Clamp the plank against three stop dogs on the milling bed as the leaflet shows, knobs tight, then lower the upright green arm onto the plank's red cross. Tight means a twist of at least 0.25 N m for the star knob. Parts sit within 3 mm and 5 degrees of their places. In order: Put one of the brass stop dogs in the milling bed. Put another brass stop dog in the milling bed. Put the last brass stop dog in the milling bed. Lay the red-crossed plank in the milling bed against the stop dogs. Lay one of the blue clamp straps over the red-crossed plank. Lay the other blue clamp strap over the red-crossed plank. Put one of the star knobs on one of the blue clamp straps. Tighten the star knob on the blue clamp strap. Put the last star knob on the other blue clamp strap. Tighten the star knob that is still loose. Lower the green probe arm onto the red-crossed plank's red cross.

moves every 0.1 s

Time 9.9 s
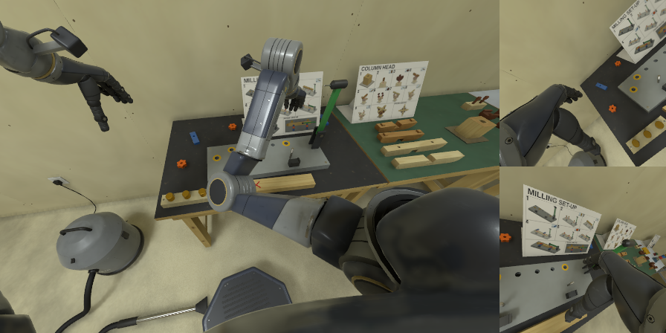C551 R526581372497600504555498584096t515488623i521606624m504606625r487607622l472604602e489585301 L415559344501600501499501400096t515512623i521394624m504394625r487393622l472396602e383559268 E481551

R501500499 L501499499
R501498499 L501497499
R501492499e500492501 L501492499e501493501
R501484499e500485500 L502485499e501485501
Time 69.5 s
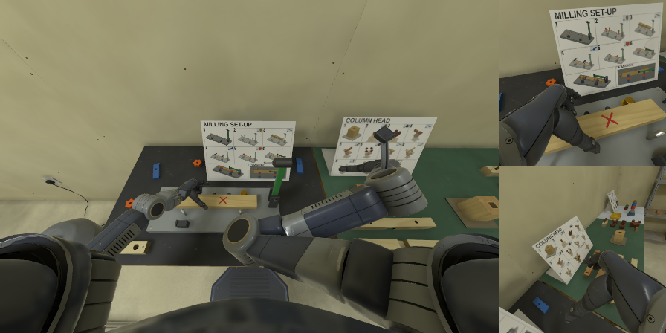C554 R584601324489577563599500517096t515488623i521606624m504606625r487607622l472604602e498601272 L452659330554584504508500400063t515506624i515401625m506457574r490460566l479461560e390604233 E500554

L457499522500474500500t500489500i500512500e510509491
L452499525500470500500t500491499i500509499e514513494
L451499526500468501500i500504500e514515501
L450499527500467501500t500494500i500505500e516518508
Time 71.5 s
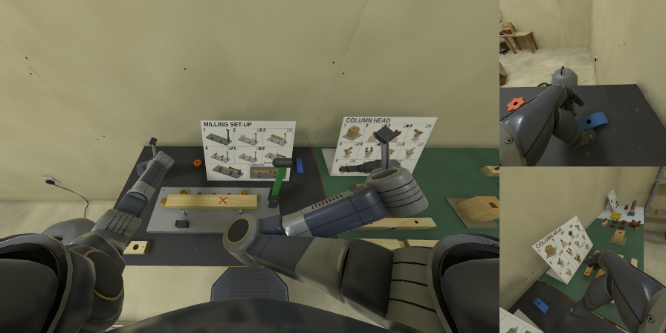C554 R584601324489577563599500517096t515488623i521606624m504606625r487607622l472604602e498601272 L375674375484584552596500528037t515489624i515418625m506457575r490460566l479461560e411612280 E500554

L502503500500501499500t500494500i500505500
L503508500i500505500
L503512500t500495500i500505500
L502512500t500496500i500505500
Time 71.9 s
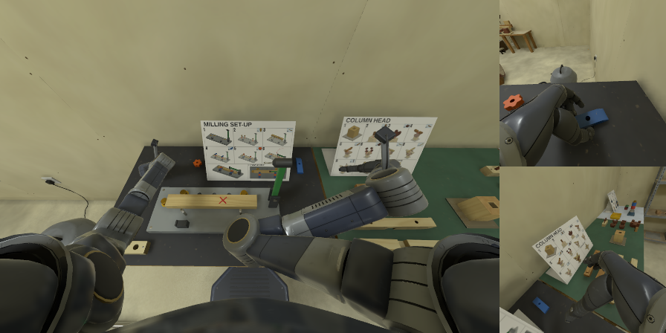C554 R584601324489577563599500517096t515488623i521606624m504606625r487607622l472604602e498601271 L376677375486584552596500527029t515484624i515422625m506457575r490460566l479461560e412612281 E500554

L501509499i500505500
L501506499t500496500i500505500
Lt500496500i500505500
Lt500496500i500505500
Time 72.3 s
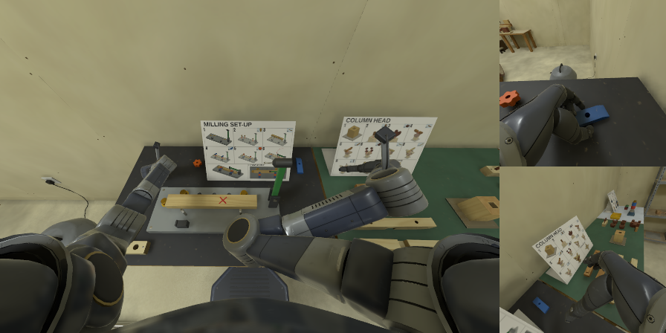C554 R584601324489577563599500517096t515488623i521606624m504606625r487607622l472604602e498601271 L376681376485584552596500527023t515480624i515428625m506457575r490460566l479461560e413611283 E500554

Lt500496500i500505500
Lt500496500i500505500
Lt500496500i500505500
Lt500495500i500501500
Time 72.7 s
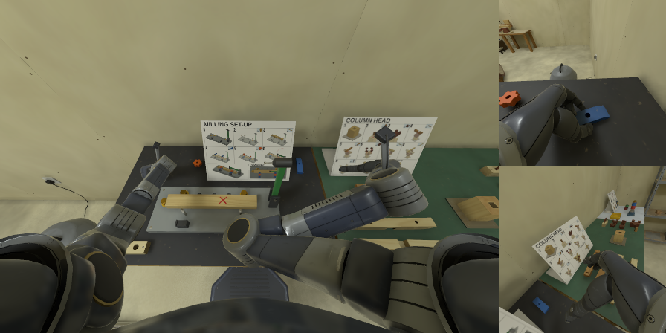C554 R584601324489577563599500517096t515488623i521606624m504606625r487607622l472604602e498601272 L376681376485584552596500527016t516475625i515432626m506457575r490460566l479461560e413612283 E500554

Lt500497499i500504499m500500499
L501500499t500488497i501513496m500500497r500500498l500500498
Lt501480494i503522493r500500497l501500497
Lt502478493i504524492m500500497
L501499499t502477492i504524491m500500497r500500497l501499497
L501490499t501479493i503522492m500500497r500500497
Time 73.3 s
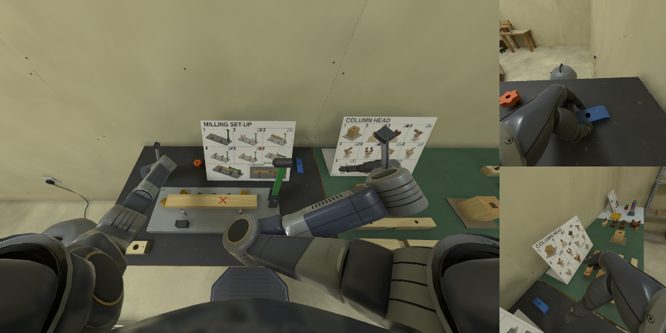C554 R584601324489577563599500517096t515488623i521606624m504606625r487607622l472604602e498601272 L376681376486584552596500527013t516473624i517434625m506456571r490460563l479461557e413612283 E500554

L501478498500501500500t501486496i501515495m500500497l500500498
L502462496500503500500t501491498i501510497m500500497r500500497l500500498
L504450494500504500500t501489498i501511497m500500497l500500498e485501482
L509444489500504500500t501486497i502514496m500500497r500500497l500499498e486501480
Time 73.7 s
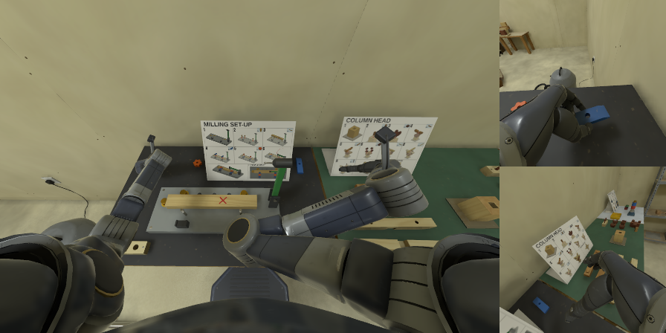C554 R584601324489577563599500517096t515488623i521606624m504606625r487607622l472604602e498601271 L377666374488584553597499524014t515474624i515434625m506456567r490460560l479460554e409613276 E500554

L515445482500504501500t501483495i502516495m500500497r500499497l500499498e491505478
L523453474500504501500t502481494i503518494m500500497l500499498e498510474
L530463466500505500500t502479493i503521493m500499498e504513471
L535476460500505500500t502477493i504523492r499499499l500499499e512518466
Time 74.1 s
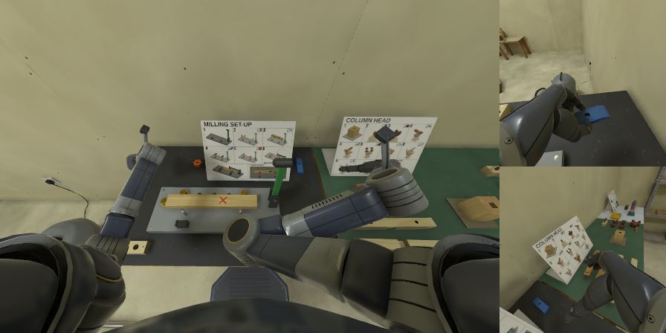C554 R584601324489577563599500517096t515488623i521606624m504606625r487607622l472604602e498601272 L386646363491584553598500517013t515473624i515434625m506456564r490459557l478459552e407617264 E500554

L537488455500505500500m500499499e522521462
L538496454500504500500r499499499e532522459
L538499455500504501500r500499499e544521458
L533500462500504501500e548517464
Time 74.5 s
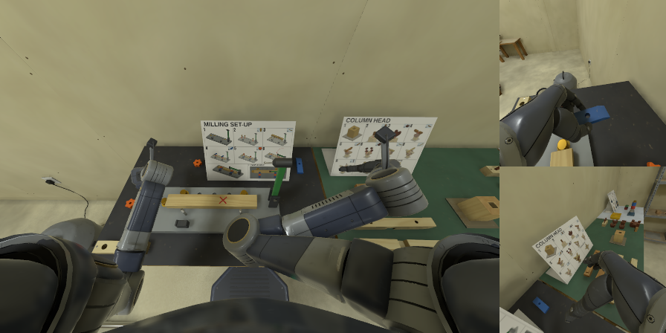C554 R584601324489577563599500517096t515488623i521606624m504606625r487607622l472604602e498601272 L402643344494584554599500511014t515473624i516434625m506455563r490458556l478458551e421627246 E500554

L526499473500503500500e532508474
L521498479500502500500e500498480
L519500479500502500500e473490483
L524502472500503500500e453482484
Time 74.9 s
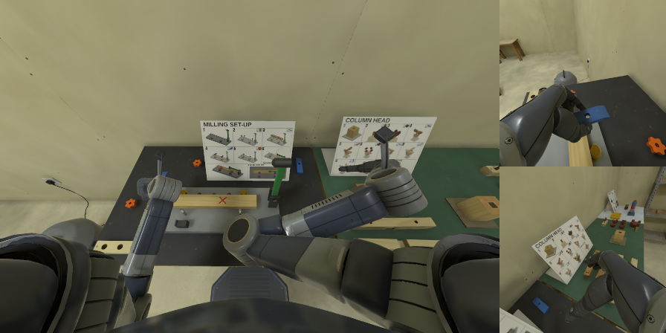C554 R584602324489577563599500517096t515488623i521606624m504606625r487607622l472604602e498601272 L411642334496584555600500507014t515473624i516434625m506455563r490458556l478458551e423627235 E500554

L533505461499504500500e440472488
L536511455499504499500e441467498
L535518457499504499500e453469509
L526523468499504500500e468477516
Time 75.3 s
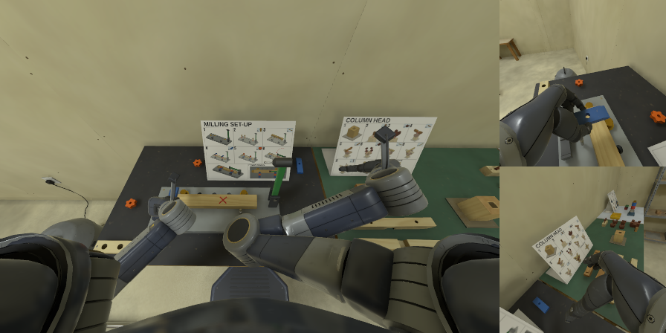C554 R584601324489577563599500517096t515488623i521606624m504606625r487607622l472604602e498601272 L426647316499584555600500501014t515473624i516434625m506455563r490458556l478458551e400614235 E500554

L514525484t503477493e481486517
L505521494499501500500e490493513
hold
hold
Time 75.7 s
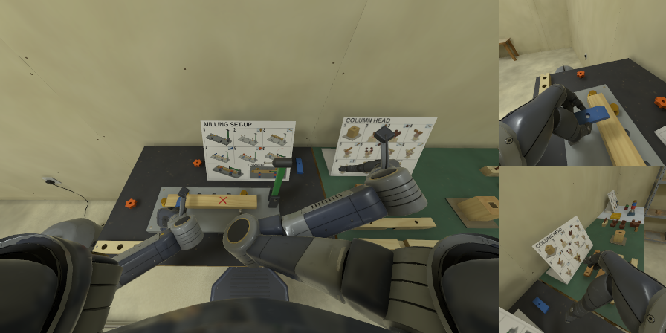C554 R584601324489577563599500517096t515488623i521606624m504606625r487607622l472604602e498601272 L429655312500584554600500499014t515473624i516434625m506455563r490458556l478458551e394610239 E500554

L501499498
hold
L501501499499500500500
L501504501498500500500
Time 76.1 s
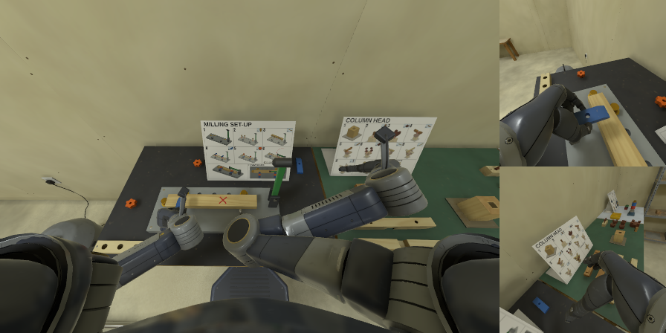C554 R584601324489577563599500517096t515488623i521606624m504606625r487607622l472604602e498601272 L429655312500584554600500499014t515473624i516434625m506455563r490458556l478458551e394610240 E500554

L502507501
L502509500
L501511499t504477493
L501513499
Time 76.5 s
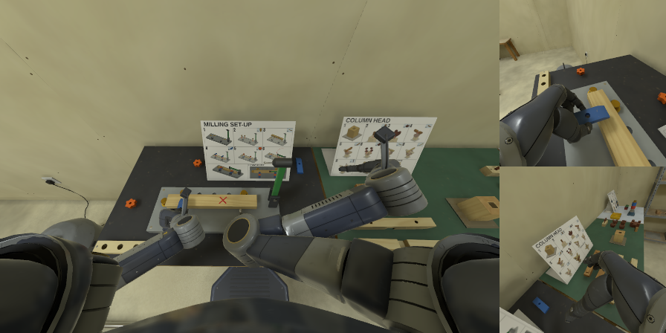C554 R584601324489577563599500517096t515488623i521606624m504606625r487607622l472604602e498601272 L430660312501585553600500499014t515473624i516434625m506455563r490458556l478458551e395611240 E500554

L500513499
L501511499
L501509498
L501506499
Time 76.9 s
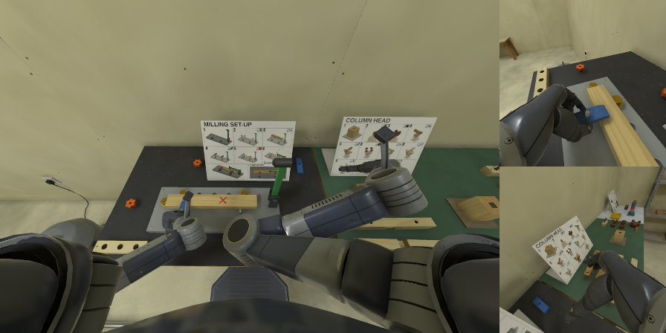C554 R584601324489577563599500517096t515488623i521606624m504606625r487607622l472604602e498601272 L430665312500585553600500499014t517473624i516434625m506455563r490458556l478458551e396611240 E500554

L500503499
L501501499
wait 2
Rm500499500
Ri498500500m500485500r500492501l500499501
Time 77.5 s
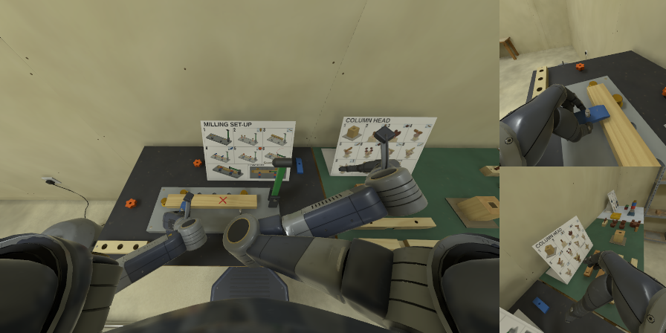C554 R584601324489577563599500517096t515488623i521606624m504606625r487607622l472604602e498601272 L430666312500585553600500499014t517473624i516434625m506455563r490458556l478458551e396612240 E500554

Ri496500500m500453485r500462496l502480507
Ri495500500m501444465r502437471l505448499
Ri496500500m502456453r502445450l507437472
Rm502481463r502471450l505456452
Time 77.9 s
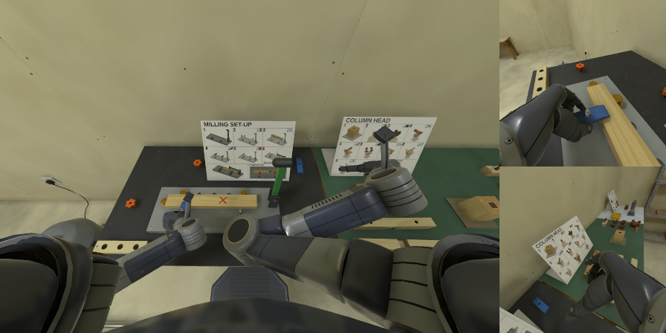C554 R584601324489577563599500517074t515488623i516605624m505549594r489546596l476554602e498601272 L430666312501585553600500499014t517473624i516434625m506455563r490458556l478458551e396612240 E500554

Rr501494474l502485459
Rl500500480
Rr501500498
R502501502499497500500t500508501i500487501m500500499r500501496l501500498 Lt500488497i501512497
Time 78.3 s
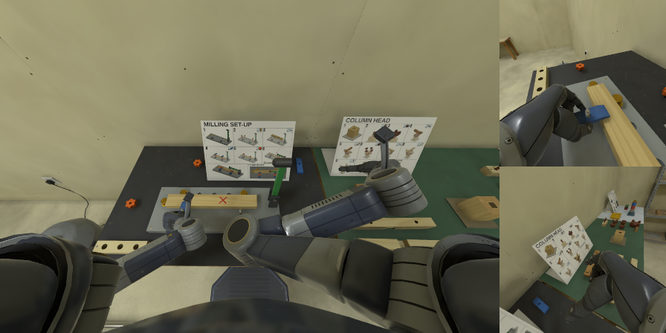C554 R584601324489577563599500517072t515488623i515605624m506544575r490540570l478539561e498601272 L430666312501585553600500499014t517473624i516434625m506455563r490458556l478458551e396612240 E500554

R503504506496492499500t500512501i500483501 L500501499t500501500i500501500
R505509513493486498500t500513501i500485501 Lt500502500i500498500
R506513520490479497500t500513500i500488500 Lt500503500i500497500
R506516523488475495500t500513500i500493500 L501499499500499501500t500503500i500496500
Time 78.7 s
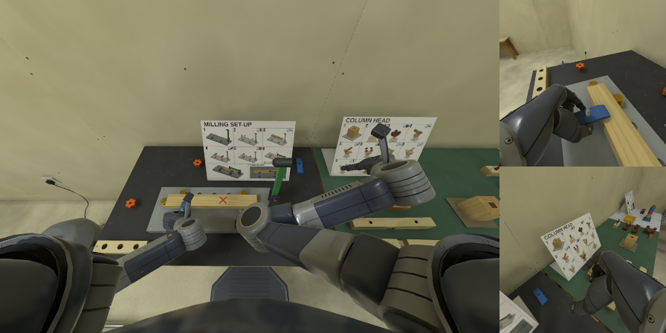C554 R585605330480583551593500537049t515502624i515587625m506544574r490540566l479539560e508604282 L430667312501585553600500499018t517476624i516432625m506455563r490458556l478458551e396611240 E500554

R505518525487473493500t500506500 Lt499507500i500492500m500501503r500501502l500501501
R503518525488472491500t500505500e527505518 L501493499t499512500i500487500m500501507r500503503l500500503
R501518524489472490500t500504500i500495500e523504513 L500483499m500502507r500502506l500501503
R498519524491472489500t500502500i499500500e520506507 L496469499501499500500t499507500i499493500m500501507r500501504l501502506
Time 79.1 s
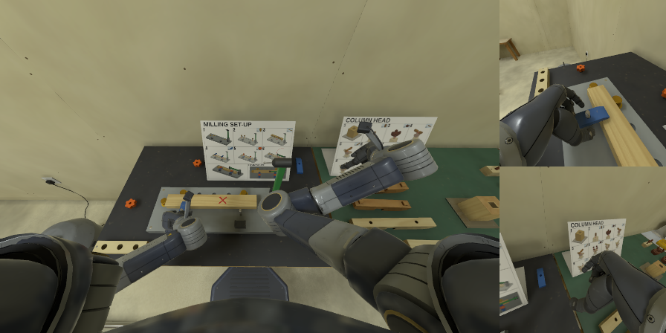C554 R586614340475594524569500572038t515510624i515582625m506544574r490540566l479539560e520606290 L429663312500585553600501500033t516486624i516420625m506457569r490460559l478459554e396611240 E500554

R497521523492472488500t500503500i500496500 L492455500502498500500m500500505r500500503
R496521522493472487500t500499500i500502500 L482451502503498500500r500500502
R494521522495472487500 L468455504504497500500m500499502r500500502l500500502
R493521521496472486500t500499500 L456465505504497500500r500500502l500500502e478471480
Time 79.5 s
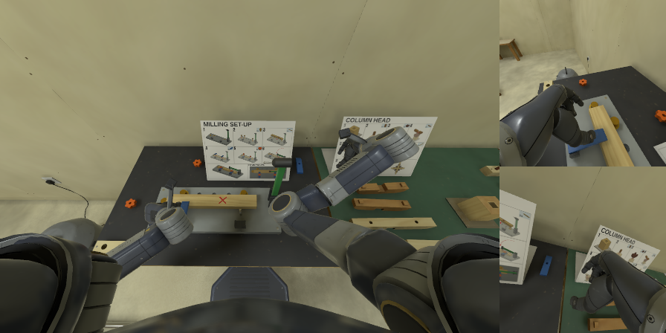C554 R585624350488599503532501595036t515511624i515581625m506544574r490540566l479539560e527610290 L421643313498583556600500503037t515489624i515418625m506457573r490460563l479461558e391606236 E500554

R491522520498473485500 L447478506504497500500r500500502e472458480
R490522519500473485500 L442489507504497500500r500500502e477458476
R489523518501472486500 L440496507504497501500e488468472
R490523517503472486500 L442501506504497501500e494475475
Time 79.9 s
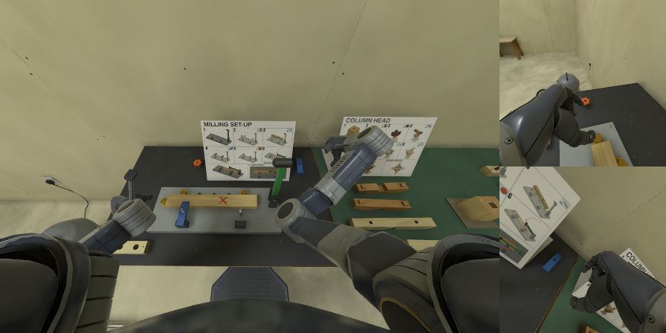C554 R582634359510599500489501599037t515511624i515582625m506544574r490540566l479539560e532615286 L396637317495580560600500507037t515489624i515418625m506456574r490460565l478461560e382590225 E500554

R491523516504472486500 L444504506504497500500e493474485
R491523516506472486500 L454507505503498500500e493478494
R491523516508472487500 L469511503502498501500e495489499
R492524515509472488500 L483510501e499499501
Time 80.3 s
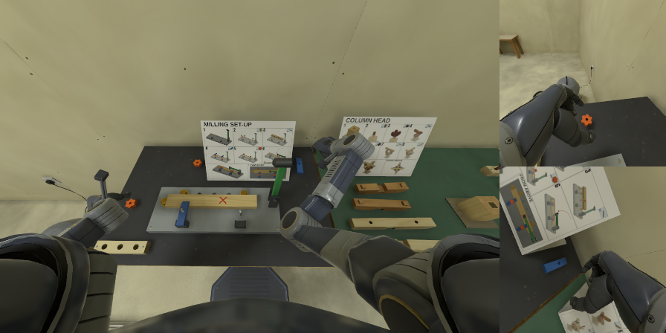C554 R578644367528595517449500586037t515511624i515582625m506544574r490540566l479539560e535619282 L376640320493577563599500511037t515489624i515418625m506456574r490460566l479461560e380581221 E500554

R492525514510472488500 L495505500e500502501
R492525512511472489500 L501501499501500500500e500501501
R493525511512472491500
R493526510513472493500
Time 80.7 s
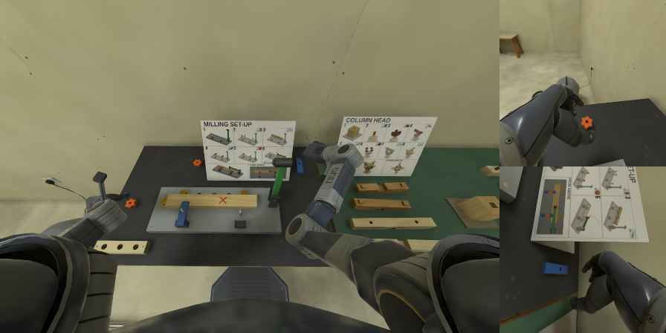C554 R574655374530585544417500556037t515511624i515582625m506544574r490540566l479539560e540622278 L374642320493576564599500511037t515489624i515418625m506456574r490460566l479461560e380581221 E500554

R493527510514472494500 L501499499
R493528508514472495500e514496510
R494527507514473496500e516492516
R494524507512479498500
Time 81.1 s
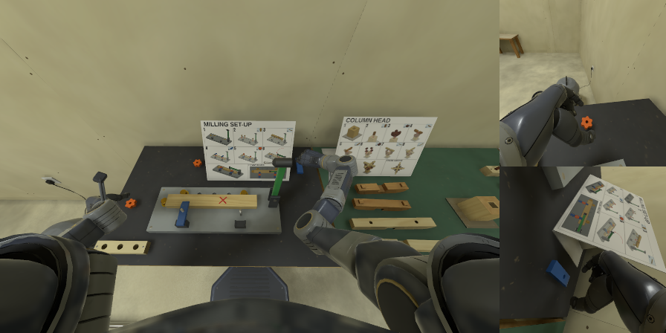C554 R570667380512571569402500518037t515511624i515582625m506544574r490540566l479539560e547620282 L374642320493576564599500511037t515489624i515418625m506456574r490460566l479461560e380581221 E500554

R493522507506489499500
R494516505502496499500
hold
R500501499
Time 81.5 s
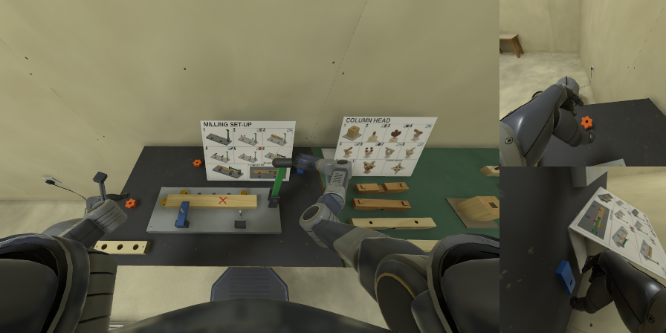C554 R567674382506567574400500507037t515511624i515582625m506544574r490540566l479539560e550619285 L374642320493576564599500511037t515489624i515418625m506456574r490460566l479461560e379581221 E500554

hold
hold
R501504499t500505500i500495500
R501509499
